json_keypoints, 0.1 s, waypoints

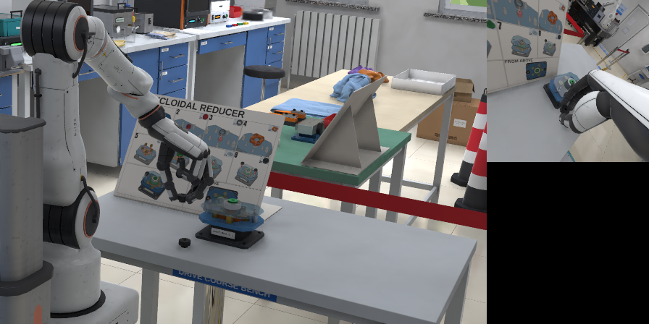R 476 -46 959, -1 0 -100, 50 -87 -1, 18, tips 21 47 176, 34 87 178, 9 85 177, -14 58 84, -30 57 75. Base. Camera -1169 -852 1565, 89 36 -27, 39 -92 7
{"arm": {"points": [477.7, -46.6, 1078.7, 466.9, -29.6, 958.8, 485.7, -62.7, 958.5], "thumb": [20.9, 46.8, 176.0], "index": [34.1, 87.1, 178.4], "middle": [8.5, 85.3, 177.4], "ring": [-13.5, 57.6, 83.7], "little": [-30.1, 57.1, 75.3]}, "base": [0.0, 0.0, 0.000]}

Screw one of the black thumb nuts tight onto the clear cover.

{"arm": {"points": [502.9, -111.3, 1093.1, 493.0, -102.5, 973.3, 510.5, -118.6, 973.0], "thumb": [22.8, 63.3, 171.2], "index": [32.5, 77.9, 175.1], "middle": [8.2, 78.0, 174.4], "ring": [-14.1, 58.4, 80.9], "little": [-29.8, 58.0, 73.3]}, "base": [0.1, -0.8, 0.000]}
